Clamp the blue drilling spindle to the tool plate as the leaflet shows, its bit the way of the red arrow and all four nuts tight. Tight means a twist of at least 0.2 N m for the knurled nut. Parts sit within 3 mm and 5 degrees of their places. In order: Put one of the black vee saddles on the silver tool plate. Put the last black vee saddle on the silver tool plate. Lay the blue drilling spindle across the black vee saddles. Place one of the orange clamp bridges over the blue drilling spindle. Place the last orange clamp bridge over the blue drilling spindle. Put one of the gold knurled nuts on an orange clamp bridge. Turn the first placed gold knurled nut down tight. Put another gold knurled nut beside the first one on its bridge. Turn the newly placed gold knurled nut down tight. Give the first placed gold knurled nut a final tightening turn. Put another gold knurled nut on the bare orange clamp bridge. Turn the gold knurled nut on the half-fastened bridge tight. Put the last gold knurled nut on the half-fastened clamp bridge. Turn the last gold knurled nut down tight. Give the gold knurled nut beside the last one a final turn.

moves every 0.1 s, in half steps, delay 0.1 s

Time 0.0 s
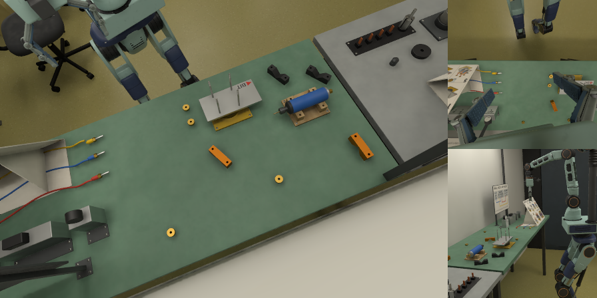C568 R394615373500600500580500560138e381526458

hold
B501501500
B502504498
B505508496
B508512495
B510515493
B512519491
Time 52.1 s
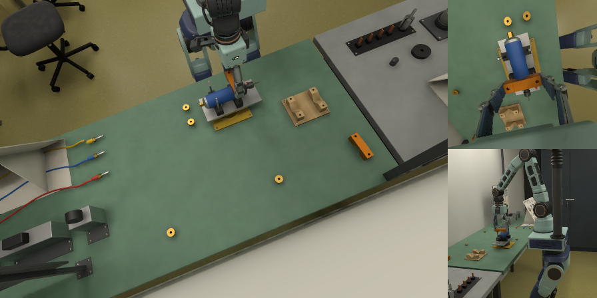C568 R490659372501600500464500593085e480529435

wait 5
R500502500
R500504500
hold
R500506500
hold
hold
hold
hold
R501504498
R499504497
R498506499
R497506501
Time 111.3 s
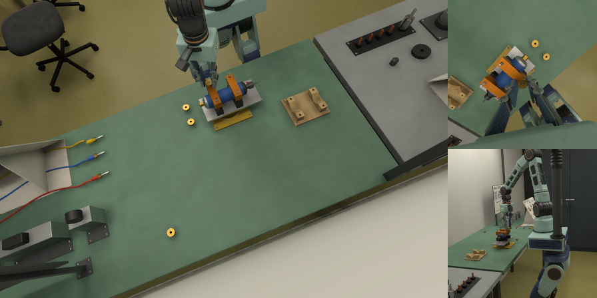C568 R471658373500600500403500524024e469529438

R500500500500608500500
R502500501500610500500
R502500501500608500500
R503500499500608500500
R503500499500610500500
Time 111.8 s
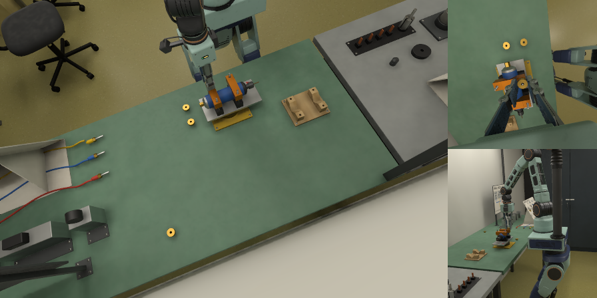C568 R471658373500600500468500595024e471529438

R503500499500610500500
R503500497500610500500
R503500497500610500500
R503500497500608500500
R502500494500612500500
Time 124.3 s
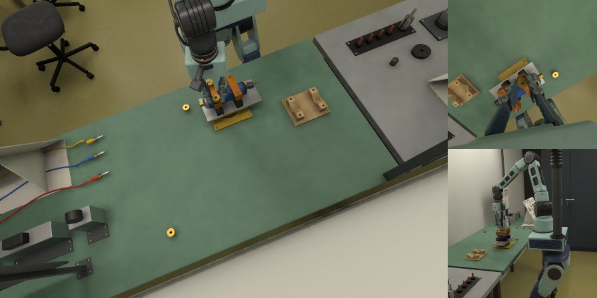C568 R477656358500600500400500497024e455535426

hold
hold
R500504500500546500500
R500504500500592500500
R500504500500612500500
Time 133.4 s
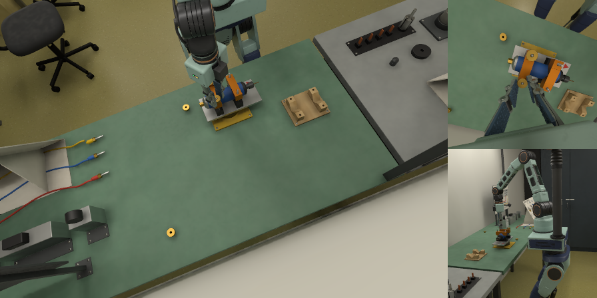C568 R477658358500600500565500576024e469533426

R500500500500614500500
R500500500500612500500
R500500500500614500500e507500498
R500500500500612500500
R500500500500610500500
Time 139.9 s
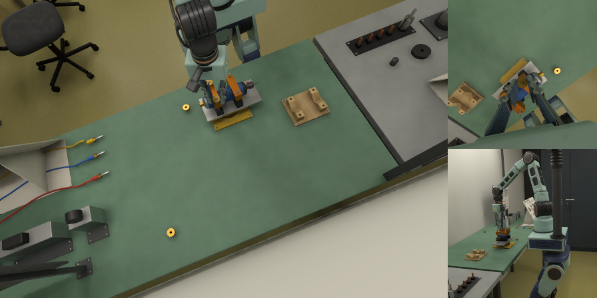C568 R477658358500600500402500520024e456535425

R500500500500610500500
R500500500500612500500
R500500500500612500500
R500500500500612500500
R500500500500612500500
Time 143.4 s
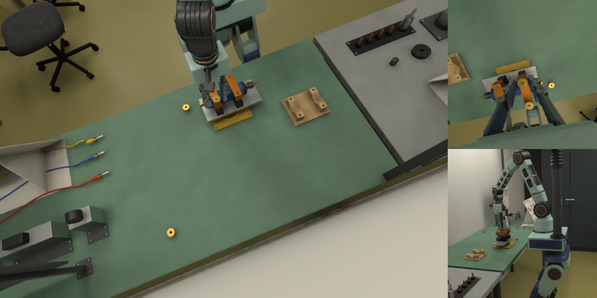C568 R477658358500600500411500454034e483533426

R500500500500388500500
R500500500500386500500e477498500
R500500500500388500500
R498500499500388500500
R500500500501388498500
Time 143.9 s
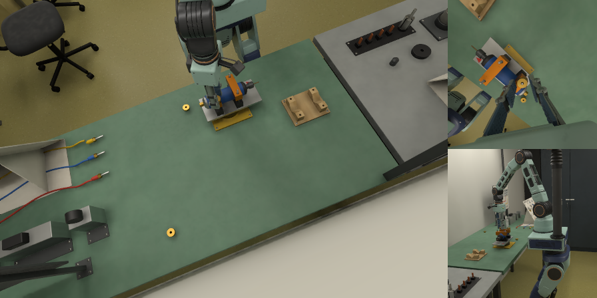C568 R477658358500600500495500400034e479533426

R500500500500388500500
R500500500500388500500
R500498500500390500500
R498500499500388500500
R500500500500388500500
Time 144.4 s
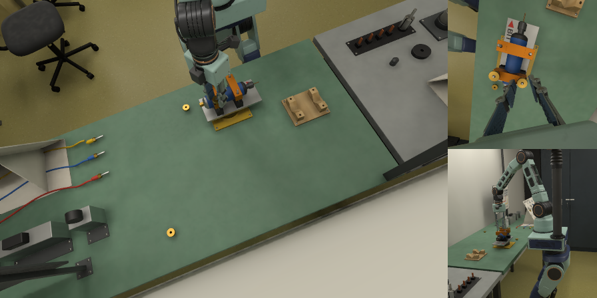C568 R477658358500600499584500446034e475533426

R500500500500388500500
R500500500500388500500
R500500500500388500500
R500500500500386500500
R500500500500388500500
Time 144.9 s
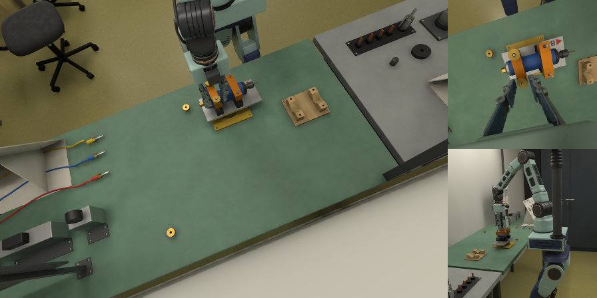C568 R477658358500600499589500546034e471533426

R500500500500390500500
R500500500500390500500e477504498
R500500500500388500500
R500500500500388500500
R502500501500388500500
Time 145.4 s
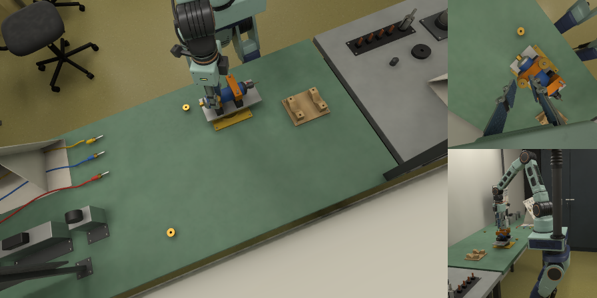C568 R477658358500600500505500600034e466533426

R500500500500388500500
R500500500500388500500
R500500500500390500500
R500500500500390500500
R500500500500390500500e467508497
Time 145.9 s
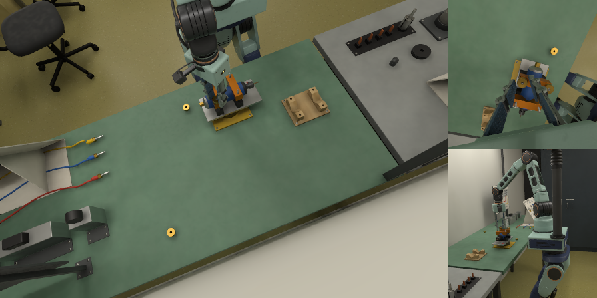C568 R477658358500600500416500554034e461534425

R500500500500396500500
R498500499500436500500
R500502500500478500500
hold
hold
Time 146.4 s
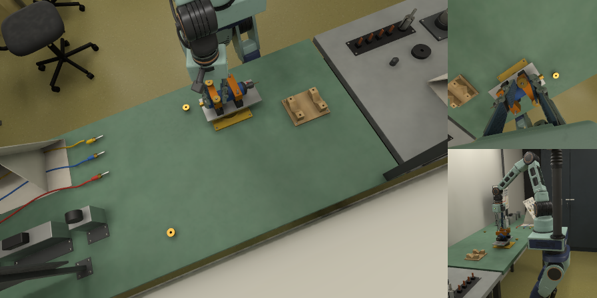C568 R477658358500600500400500496034e455536425

R500500500501500498466
hold
R500500500500500500500
hold
hold
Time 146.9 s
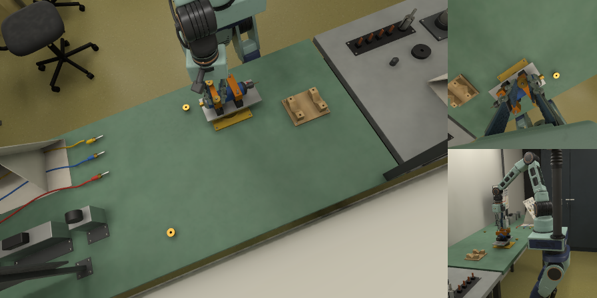C568 R477658358500600500400500496024e455536425

hold
R500498500500508500500
R500500500500546500500
R500500500500588500500
R500500500500610500500
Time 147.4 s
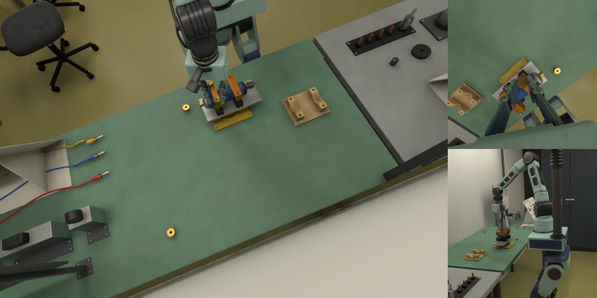C568 R477658358501600500402500520024e456536425

R500500500500612500500
R500500500500612500500
R500500500500612500500
R500500500500612500500
R500500500500612500500
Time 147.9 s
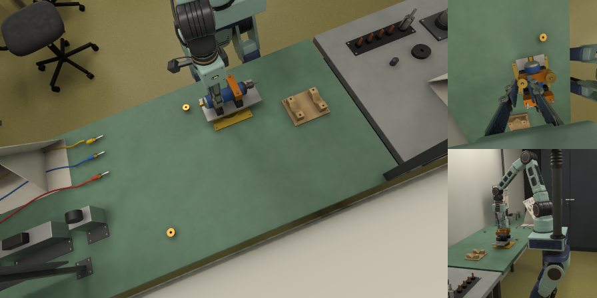C568 R477658358501600500468500595024e463534426

R500500500502610501500
R500498500502612501500
R500498500502614501500
R500498500500612500500
R500498500500612500500
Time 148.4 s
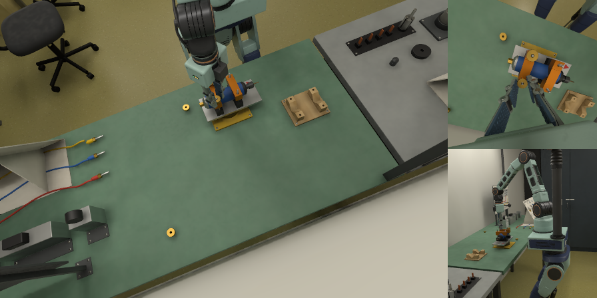C568 R477658358500600500566500575024e469533426

R500498500500610500500
R500498500500612500500
R500498500500612500500
R500498500500612500500
R500498500500612500500
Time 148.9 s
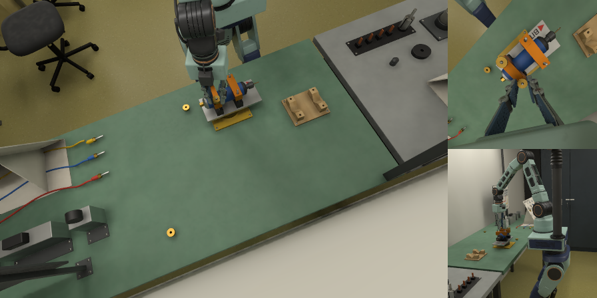C568 R477658358500600499598500481024e473533426

R498498499500612500500
R498498499500610500500
R498498499500610500500e507500498
R498498499500612500500
R498498499500614500500
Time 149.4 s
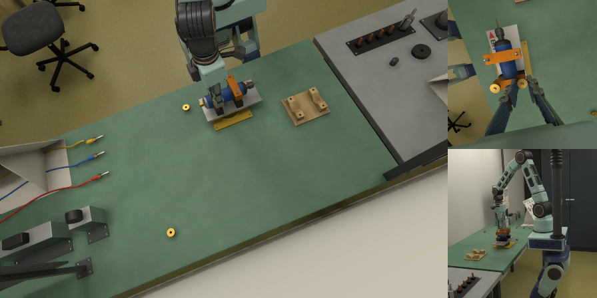C568 R477658358500600500533500405024e477533426

R498498499500612500500
R498498499500610500500
R498498499500612500500
R498498499500612500500
R500498500500614500500
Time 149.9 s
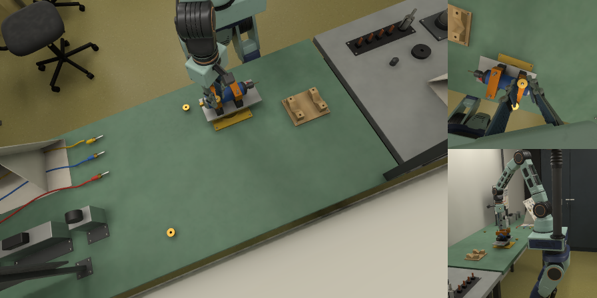C568 R477658358500600500434500425024e481533426

R499498502500612500500
R499498502500604500500
R499498502502564501500
R500498500502524501500
hold
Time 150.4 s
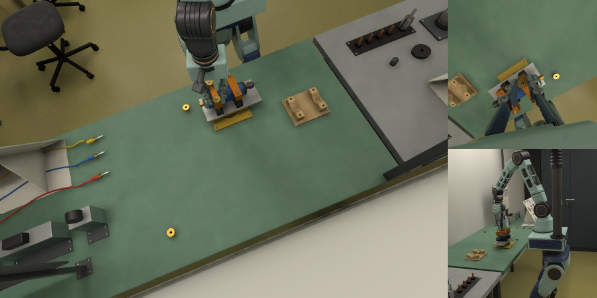C568 R477658358500600500400500495024e485533426

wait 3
R499498502
hold
R499496502
hold
hold
R499496502500454500510
R499496502500408500500
R499498502500390500500
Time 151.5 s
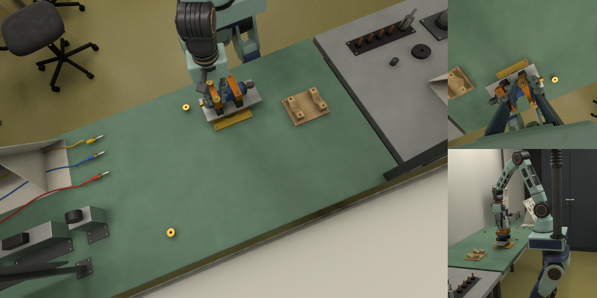C568 R477658358500600500404500473028e485533426

R500500500500390500500
R501502498500388500500e477500500
R500500500500390500500
R500500500501390498500
R502500501501390498500
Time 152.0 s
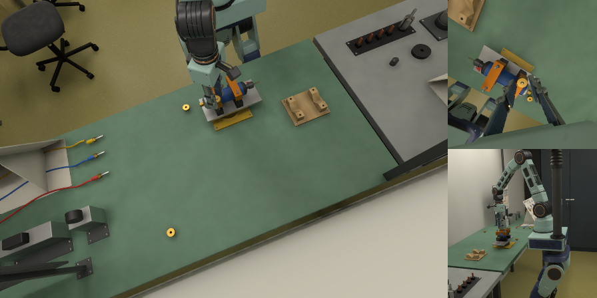C568 R477658358500600500474500403034e479533426

R500500500500390500500
R500500500500390500500
R500500500500390500500
R500500500500390500500
R500500500500390500500
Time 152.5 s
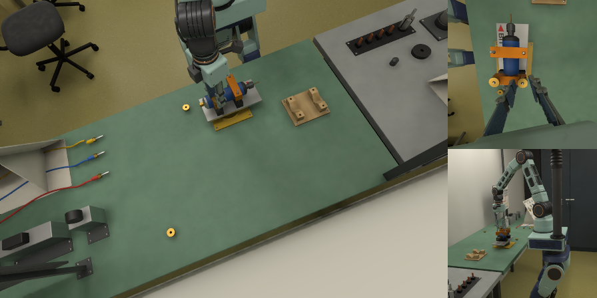C568 R477658358500600500570500428034e476533426

R500500500501388498500
R500500500501390498500
R500500500500390500500
R500500500500388500500
R500500500500388500500
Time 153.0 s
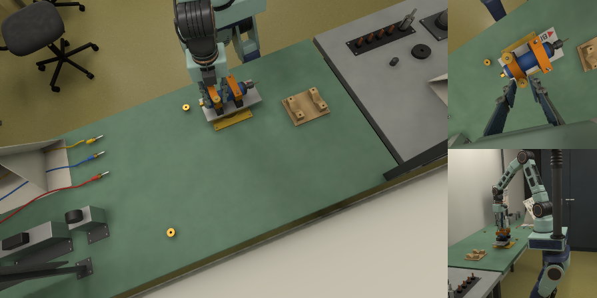C568 R477658358500600500597500523034e472533426

R498500499500388500500
R500500500500390500500e479502499
R500500500500390500500
R500500500500390500500
R500500500500390500500
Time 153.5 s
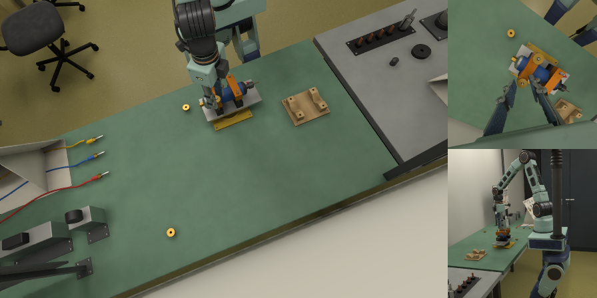C568 R477658358500600500529500596034e468533426

R500500500500396500500
R500500500500434500500
hold
hold
hold
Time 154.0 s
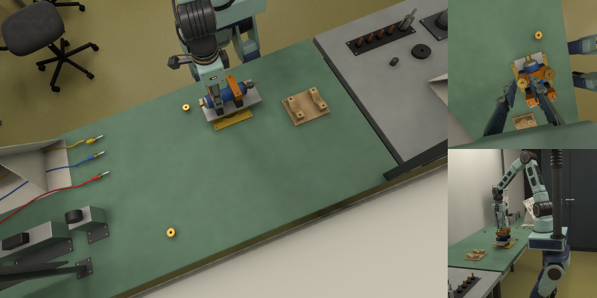C568 R477658358500600500470500595034e465534426

hold
hold
hold
R500502500
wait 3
R500500500500498500466
hold
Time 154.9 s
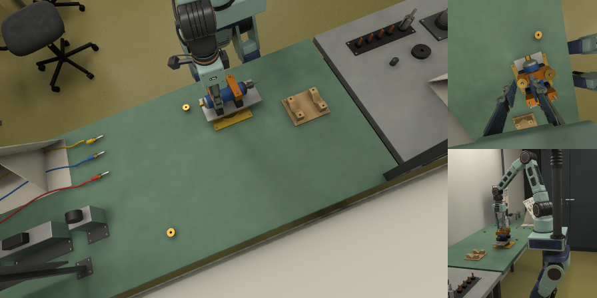C568 R477658358500600500470500595034e465534426

hold
hold
hold
hold
R499500502500524500500
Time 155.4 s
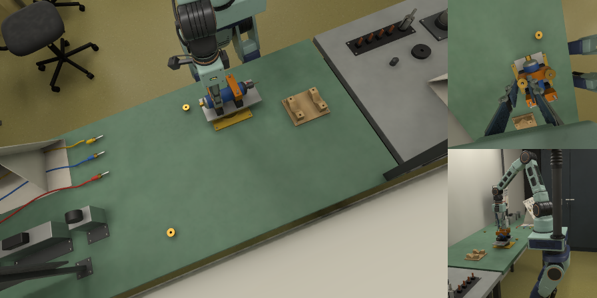C568 R477658358500600500469500595024e465534426

R499500502500568500500
R499500502500598500500
R499500502500606500500
R499500502500608500500
R499500502500608500500
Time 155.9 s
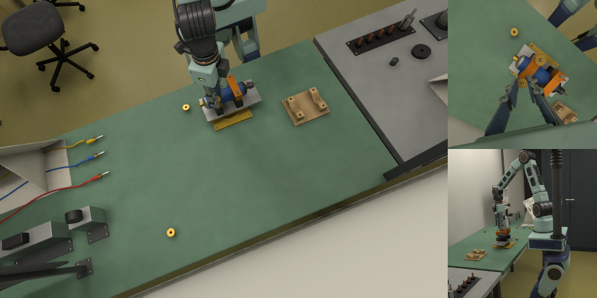C568 R477658358500600500540500592024e468533426

R499500502500608500500
R499500502500608500500
R499500502500608500500
R499500502500608500500
R499500502500608500500
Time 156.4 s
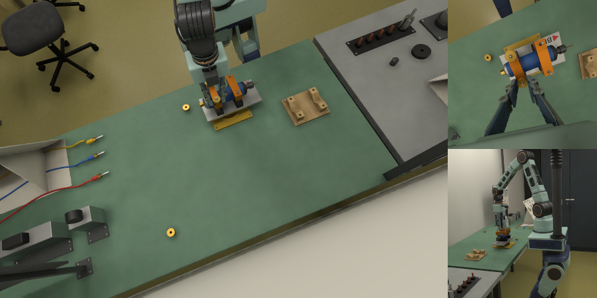C568 R477658358500600500599500516024e472533426

R499498502500608500500
R499498502500610500500e506500500
R500498500500610500500
R498498499500608500500
R498500499500608500500
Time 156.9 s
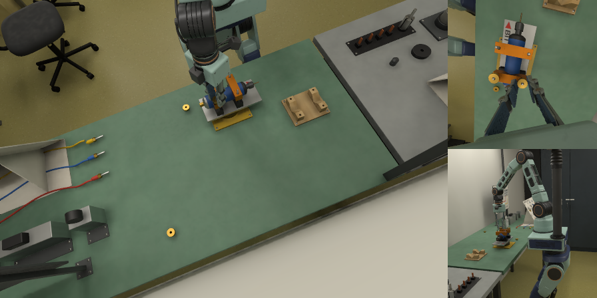C568 R477658358500600500567500426025e475533426

R498500499500608500500
R500498500500610500500
R499498502500606500500
R500498500502592501500
R500500500502578501500
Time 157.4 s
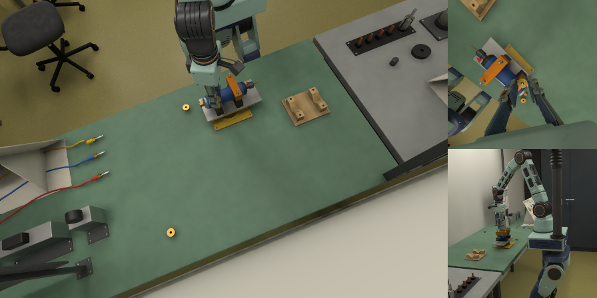C568 R477658358501600500477500403025e479533426

R500500500500562500500
R500500500499548502500
R500498500499536502500
R500498500500526500500
hold
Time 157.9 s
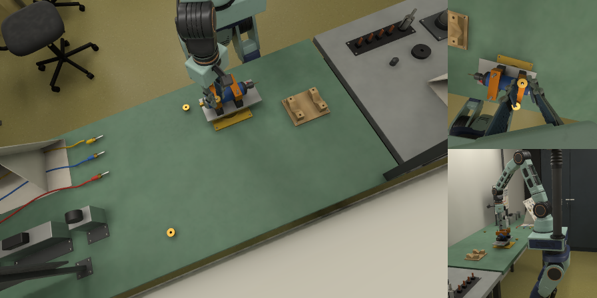C568 R477658358500600500436500423024e481533426

hold
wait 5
R497496501500502500512
hold
hold
R502500501
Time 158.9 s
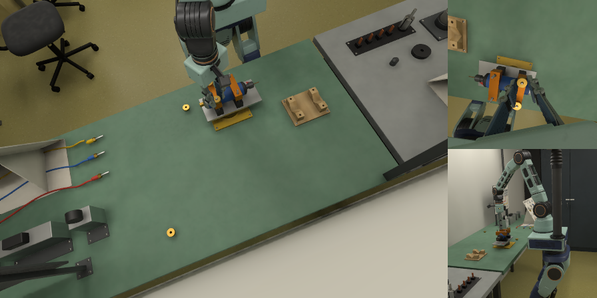C568 R477658358500600500434500425031e481533426

hold
hold
R500500500
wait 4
R501502498
hold
hold
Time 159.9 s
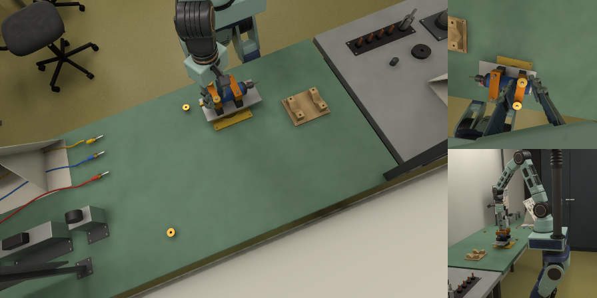C568 R477658358500600500433500426036e481533426

hold
R499488502500472500500
R499478502500442500500
R499474502500416500500
R499480502500398500500
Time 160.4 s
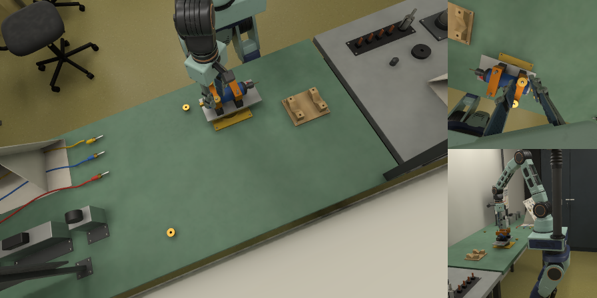C568 R477656358500600500450500413036e481532427

R498484506500390500500
R496488511500388500500
R495492515500390500500
R493496514500390500500
R493498514500388500500
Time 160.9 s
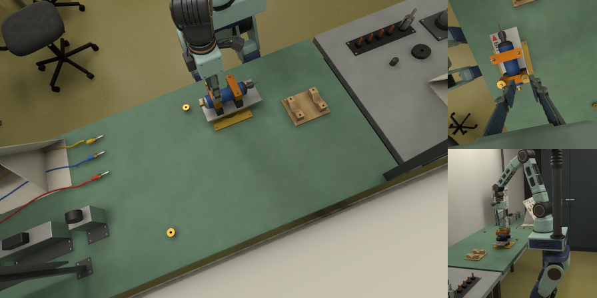C568 R476652360500600499546499411036e477531432

R494500517502388501500
R494500517502390501500
R494500517500390500500
R492500516500388500500
R492500516500390500500
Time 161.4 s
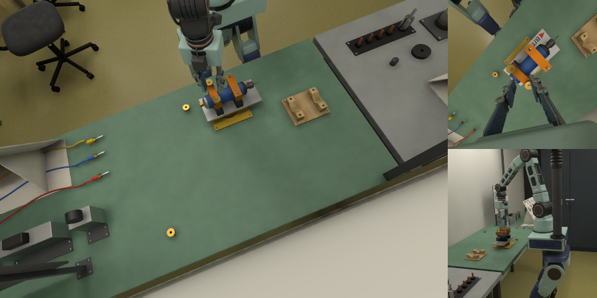C568 R475652364500600500600500495036e475529435

R494500517502390501500
R494500517500388500500
R495500515500388500500
R492500516500388500500
R495500515500390500500
